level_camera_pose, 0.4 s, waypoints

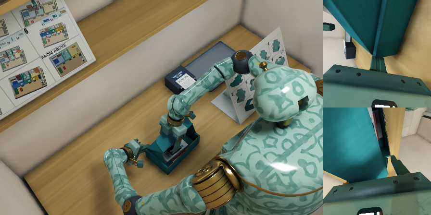R -28 1217 647, -23 93 -29, 67 -7 -74, 75. L -127 1315 680, 61 57 55, -42 82 -39, 0. Base. Camera 1365, -4 83 56, 100 5 0
R493804412477593471567493426075 L468829420561557555458582461000 B500500500

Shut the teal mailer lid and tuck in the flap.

R492798413476593471571496429075
